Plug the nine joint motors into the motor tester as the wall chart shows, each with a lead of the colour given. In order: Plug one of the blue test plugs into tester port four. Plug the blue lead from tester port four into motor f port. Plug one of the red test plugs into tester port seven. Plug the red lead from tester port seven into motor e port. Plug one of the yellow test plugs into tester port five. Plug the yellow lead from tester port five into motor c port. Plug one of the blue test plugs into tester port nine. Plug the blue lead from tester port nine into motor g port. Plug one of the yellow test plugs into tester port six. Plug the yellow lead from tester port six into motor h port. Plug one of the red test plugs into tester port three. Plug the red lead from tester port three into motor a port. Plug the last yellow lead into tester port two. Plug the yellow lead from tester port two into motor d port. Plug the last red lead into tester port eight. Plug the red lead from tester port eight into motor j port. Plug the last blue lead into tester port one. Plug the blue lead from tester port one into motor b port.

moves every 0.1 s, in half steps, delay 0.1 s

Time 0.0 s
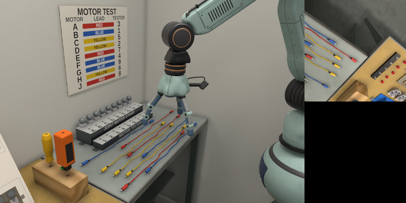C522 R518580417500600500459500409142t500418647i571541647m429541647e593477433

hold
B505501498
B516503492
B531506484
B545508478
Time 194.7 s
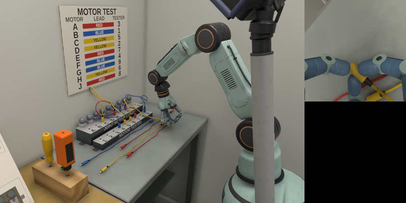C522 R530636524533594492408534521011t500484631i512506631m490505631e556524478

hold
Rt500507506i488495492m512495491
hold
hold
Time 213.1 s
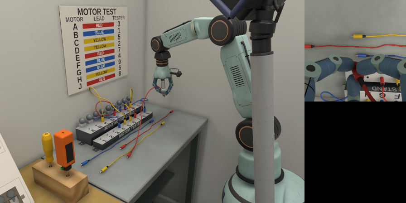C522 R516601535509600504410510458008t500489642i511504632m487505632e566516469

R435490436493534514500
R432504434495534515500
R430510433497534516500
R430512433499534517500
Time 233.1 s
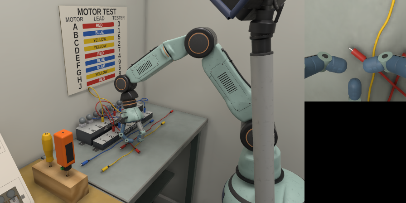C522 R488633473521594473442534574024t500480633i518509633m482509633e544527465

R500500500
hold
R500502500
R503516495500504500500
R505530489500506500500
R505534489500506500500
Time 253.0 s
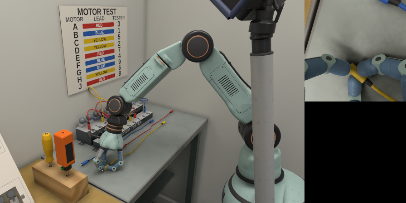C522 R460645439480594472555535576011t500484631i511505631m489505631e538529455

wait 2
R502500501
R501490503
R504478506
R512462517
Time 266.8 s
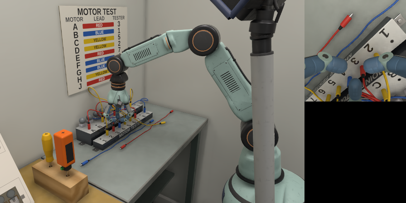C522 R468617488499600500404499529024t500480633i518510632m482510632e547525463

R570510576498468486500
R568508577499468484500
R569508577499468484500
R569510577501468483500
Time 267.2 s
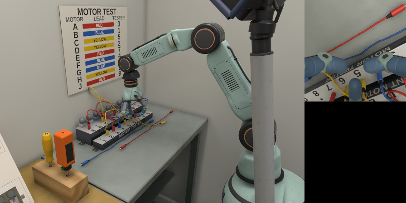C522 R484619504510600499401510505024t500480633i518510632m483510632e550524468

R570510576503468484500
R568510575503468484500
R570512576505468485500
R567516574505468485500
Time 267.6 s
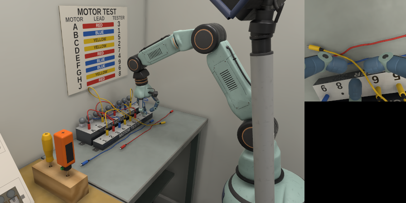C522 R502621523522597504405522478024t500480633i518510632m483510632e552525474

R555534562507470486500
R542554547506472487500
R527552531505478489500
R516538517505486494500
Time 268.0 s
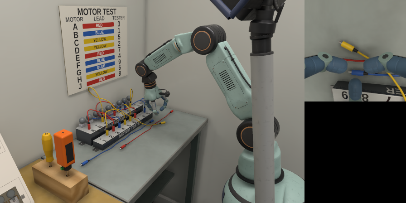C522 R512628535529595512414531460024t500480633i518510632m483510632e552527477

R507520508504492497500
hold
hold
hold
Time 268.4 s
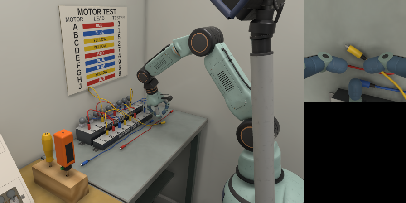C522 R515633538531594516418534455024t500480633i518510632m483510632e551528479

R509516504502498501500
R519532507
R521536508499496502500
R516532508
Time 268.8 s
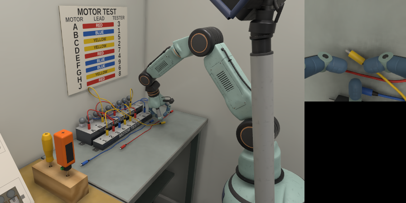C522 R517638539530594517418534454024t500480633i518510632m483510632e551529480

R509528504502498501500
R504524500
R505514489
R512504479
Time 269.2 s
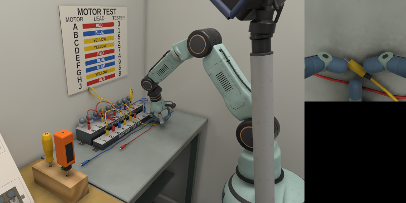C522 R519644539529594517419534453024t500480633i518510632m483510632e550530481

R514500476
R512498479
R503500493
R498500504
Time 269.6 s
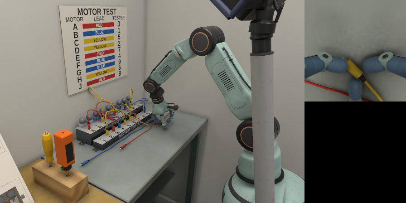C522 R522643535529594518419534453024t500480633i518510632m483510632e551528479

R497500505
hold
hold
hold
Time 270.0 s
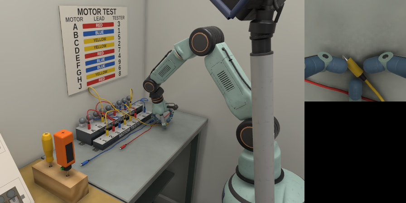C522 R521643536529594518419534453024t500480633i518510632m483510632e551528479

hold
hold
hold
hold
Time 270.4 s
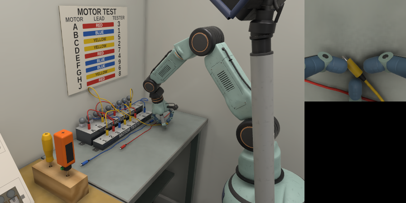C522 R521643535529594517419534453024t500480633i518510632m483510632e551528479

hold
R499500502500510500500
R501500503498518499500
R503502504498526499500
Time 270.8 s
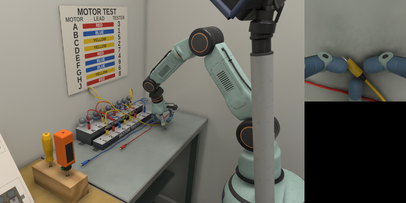C522 R521643536530594516416534457024t500480633i518510632m483510632e551528480

R505502504500530500500
R503506504500524500500
R501510503500514500500
R500508500500508500500
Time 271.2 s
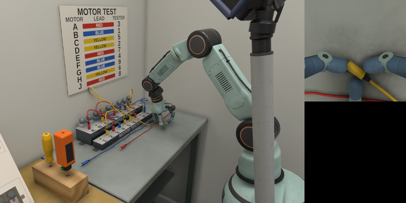C522 R522644536533594510410534473024t500480633i518510632m483510632e550530482

R500502500
hold
Ri500500501
Rt500505500i496498501m504498501
hold
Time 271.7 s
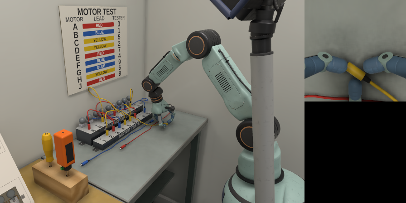C522 R522645536533594509409534475024t500480633i517510632m483510632e549531483

Rt500499500i496498500m504498500
Ri495497500m505497500
Ri495497500
Rt500501500i499500500m501500500
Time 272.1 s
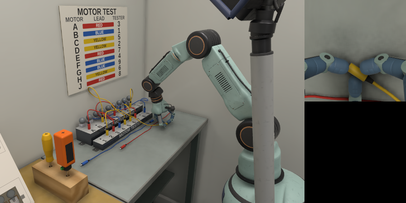C522 R522645536533594509409534475016t500481632i513507633m487507633e549531483

Rt500507497i493497494m507497494
Rt500512493i486493488m514493488
Rt500514490i481490483m519490483
Rt500512492
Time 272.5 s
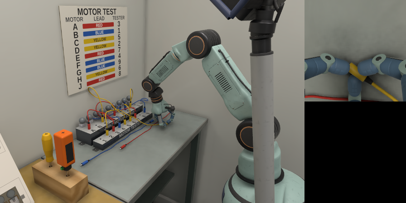C522 R522645536533594509409534475012t500484631i511506632m488506632e549531483

Ri482491485
Rm518491485
R500500500
R500490500
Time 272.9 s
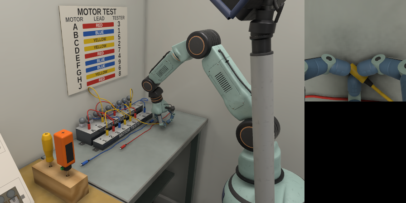C522 R522645536533594509409534475010t500485631i511505632m489505632e549531483

R500478500
R500462500
R500452500
R500468500
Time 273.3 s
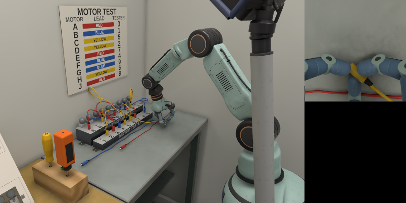C522 R522640536533594509409534475010t500485631i511505632m489505632e551529481

R500490500
hold
hold
Rt500506504i482492485
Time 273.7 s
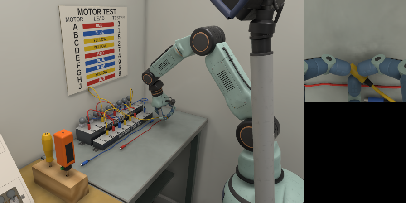C522 R522636536533594509409534475010t500485631i511505632m489505632e552528480

Rt500507506i489495491m512495491
hold
Rt500506501i488496491m513496491
Rt500506500
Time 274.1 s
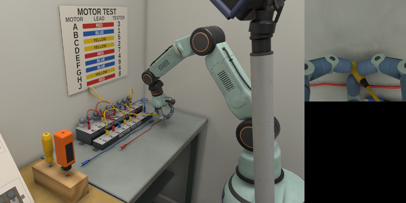C522 R522636536533594509409534475009t500487638i511504632m488504632e552528480

Rt500506501m513496491
Rt500507501i489497493m512497492
hold
hold
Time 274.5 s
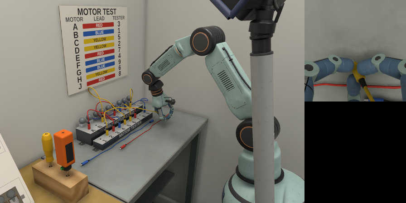C522 R522636536533594509409534475008t500490641i511505632m488505632e552528480

hold
hold
hold
hold
hold
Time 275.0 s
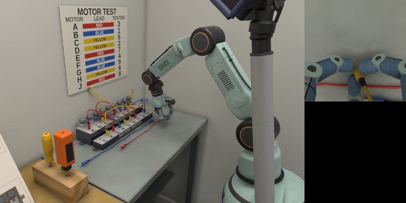C522 R522636536533594509409534475007t500491642i512505633m488505633e552528480

hold
R486486498498504504500
R470470492497512510500
R452452488497520516500
R438440486497524521500
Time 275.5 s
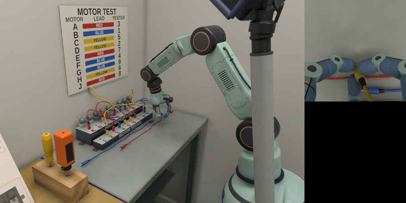C522 R517632535529596506406529480007t500491642i512505633m488506633e553527480

R430436484498526523500
R427436481498528523500
R426442478500528524500
R423448475500528524500
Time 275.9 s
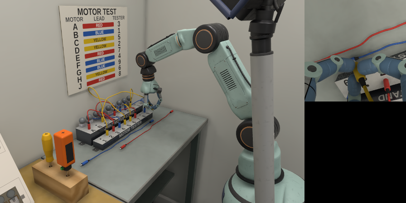C522 R502618531513599500401513499007t500491642i512505633m488506633e554525477

R419454470501528525500
R419460470502528523500
R416460467504528524500
R414462468507528523500
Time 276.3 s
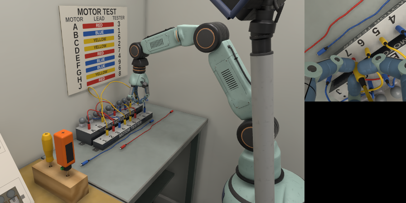C522 R481607523493600502403493524007t500491642i512505633m488506633e554523472

R414470470507528523500
R413480474508528524500
R415500484509526522500
R420520491508524520500
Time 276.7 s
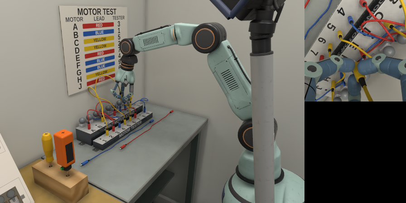C522 R464602518480597510411477540007t500491642i512505633m488506633e551524470

R441536498507516514500
R463544502505510509500
R483550503
R492550503
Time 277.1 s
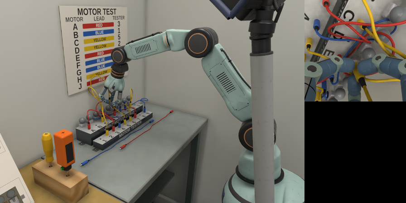C522 R452610518473595516419469549007t500491642i512505633m488506633e545528470

R494546504
R496536503
R499522502
hold
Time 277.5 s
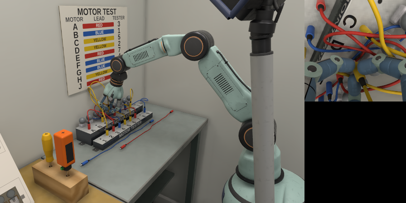C522 R451619518473595516419468549007t500491642i512505633m488506633e542531471

hold
hold
R500514500
R502528501499502502500
R502530501
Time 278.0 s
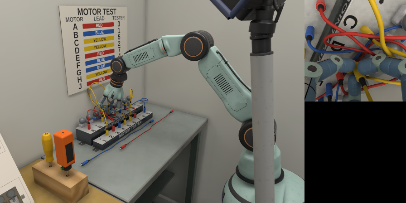C522 R451621518472595516419468549007t500491642i512505633m488506633e541532472

R502524501
R502516501
hold
hold
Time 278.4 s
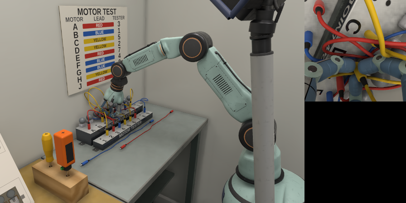C522 R451624518472595516419467549007t500491642i513506633m489507633e541532472

hold
R502510501
R502514501
R502514501
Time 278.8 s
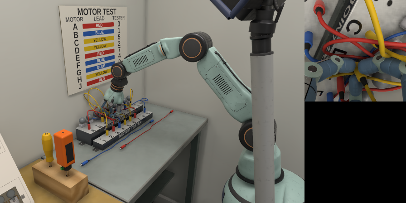C522 R451625518472595516419467549007t500491642i513506633m489507633e541532472

R502514501
R502514501
R502514501
R502518501
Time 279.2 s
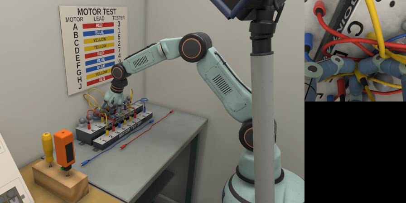C522 R451626518472594516419467549007t500492641i513505633m489507633e540533472

R502518501
R502520501497500496500
R502522501
R502522501
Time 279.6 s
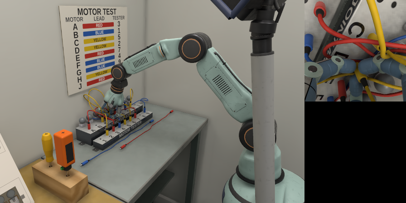C522 R451627518472595516419468549007t500492641i513506633m489508632e540533472

Rm509494493
hold
hold
R498516504495500493500t500486493i502503500m496500501
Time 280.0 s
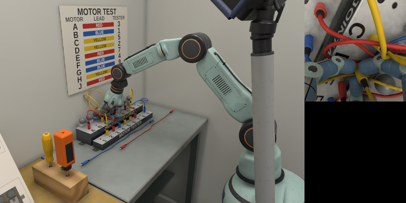C522 R451627518472595516419468549007t500493640i512506633m489508632e540533472

R495512506492500485500t500484491i503503500m495500501
R492506507489500481500t500486489i504503500
R491500505487500481500t500492493i503503500m496500501
R494498504488500483500t500496497m497501502
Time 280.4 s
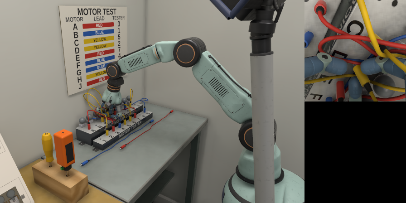C522 R450627519482598510416479550020t500479629i515508632m485508632e536538475

R496498503493500488500t500502502i497498499m503499499
Rt500509501i489493493m511495493
Rt500515497i482489487m517492487
Rt500514494i483490486m517492486
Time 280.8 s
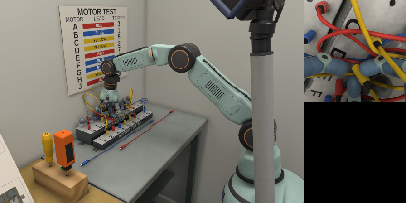C522 R450626519489599506415488551010t500486628i512504629m489504629e532544477

Rt500497505i504505504m496506504
Rt500494507i505506504m495506504
Rt500491508i505506504m495507504
Rt500497502i504504502m495506503
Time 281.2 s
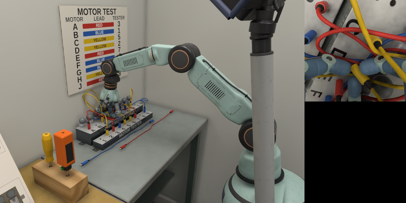C522 R450626519489599506415488551018t500482633i515509633m486508632e532544477

Rt500494500i508506501m491508502
Rt500495499i509506500m490508501
Rm490507501
Ri508506502m490506502
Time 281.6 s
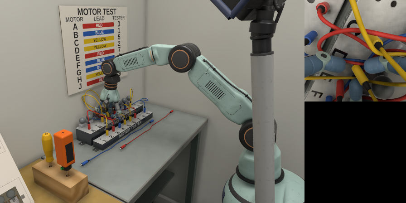C522 R450627519489599506415488551027t500477633i518511632m483511631e532543477

Rt500498500i508506502m490506503
Rm490506503
Rt500498500
Ri507506503m490506503
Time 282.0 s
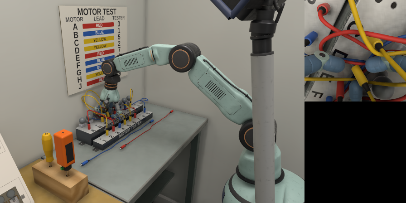C522 R450627519489599506415488551030t500476632i521511631m481512631e532543477

Rm490506504
Rt500498501i506506504
Rm490506504
Rm490506504
Ri505507503m489506504
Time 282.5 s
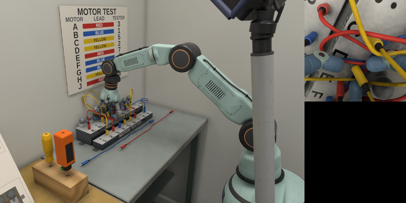C522 R450626519489599506415487551032t500476632i521511633m480512632e532543476

R495502506
R494502513
R491502518t500499501i505507503m490506504
hold
Ri503509503
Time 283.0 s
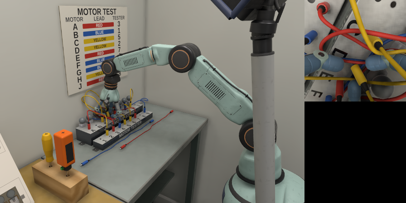C522 R450626519489599506415488550031t500475633i522510633m480510632e532544477

Rm489509505
Rm489510505
Ri501510502m489511505
Rt500506500i495504501m500504503
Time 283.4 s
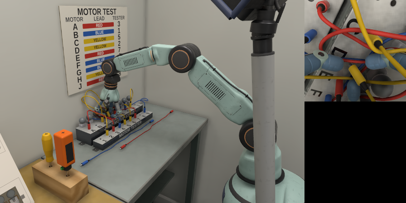C522 R450626519489599506415487550032t500475633i523509633m480509632e532544477

R493504514i494501500m503501501
Rt500505499i493500499m505500500
R494506508t500504499i494499499m505500500
Rt500504500i495499500m504501502
